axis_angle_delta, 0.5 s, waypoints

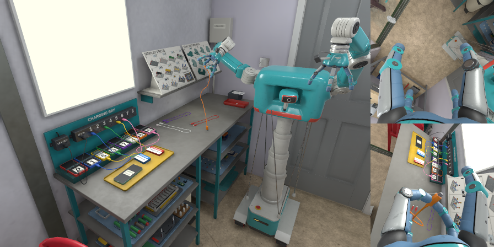R 339 -469 452, 66 -40 -64, -50 -87 2, 7, tips 0 -10 110, 75 0 122, 0 10 110, -76 0 122. L 537 219 488, 0 -1 -100, 0 -100 1, 126, tips 0 73 123, 73 0 123, 0 -73 123, -73 0 123. Base. Camera 1608 230 741, -75 -51 -42, -55 83 -2

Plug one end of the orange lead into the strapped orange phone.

right position: 0.1 -1.6 -8.9; rotation: 0.43 0.90 -0.07 13.7; gripper: 0.0; thumb: 0.0 1.0 -0.8; index: 0.1 0.0 0.0; middle: 0.0 -1.7 -1.4; ring: 0.0 0.0 0.0
left position: 0.0 0.0 0.0; middle: 0.0 0.0 0.0
base: 0.0 0.0 0.0
